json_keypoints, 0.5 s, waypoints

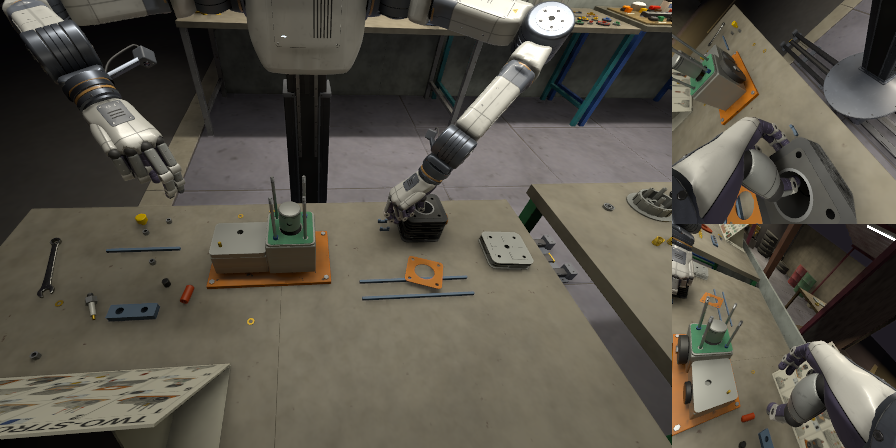R 544 -257 272, 12 12 -99, 70 69 17, 51, tips 15 13 125, 24 80 126, 6 80 126, -10 40 66, -21 40 60. L 422 245 53, 1 25 -97, 2 97 25, 44, tips 15 -17 124, 23 -76 125, 6 -76 126, -10 -40 65, -22 -39 60. Base. Camera 992 -19 626, -69 10 -72, 9 99 5
{"right": {"points": [529.0, -271.3, 389.8, 518.9, -281.6, 265.4, 568.8, -232.3, 277.7], "thumb": [15.0, 13.4, 124.6], "index": [23.7, 79.7, 125.5], "middle": [6.2, 79.5, 125.8], "ring": [-9.7, 40.1, 66.2], "little": [-21.0, 39.5, 59.5]}, "left": {"points": [421.5, 214.8, 168.8, 423.0, 276.1, 60.8, 421.9, 214.4, 44.6], "thumb": [15.3, -17.4, 124.3], "index": [23.4, -76.2, 125.3], "middle": [6.0, -76.2, 125.7], "ring": [-9.7, -39.9, 65.4], "little": [-21.5, -39.1, 59.6]}, "base": [0.0, 0.0, 0.000]}

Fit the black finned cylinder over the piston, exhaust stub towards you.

{"right": {"points": [528.9, -271.0, 389.5, 518.7, -281.5, 265.1, 568.8, -231.9, 277.4], "thumb": [15.1, 13.3, 124.6], "index": [23.6, 79.8, 125.5], "middle": [6.0, 80.1, 125.4], "ring": [-9.8, 40.1, 65.9], "little": [-21.6, 39.6, 58.8]}, "left": {"points": [421.3, 215.4, 168.0, 422.3, 266.9, 57.4, 421.6, 224.8, 46.4], "thumb": [15.4, -26.1, 124.3], "index": [23.4, -65.7, 125.4], "middle": [5.9, -63.6, 125.2], "ring": [-9.8, -40.2, 66.6], "little": [-21.1, -39.2, 59.1]}, "base": [0.0, 0.6, 0.000]}
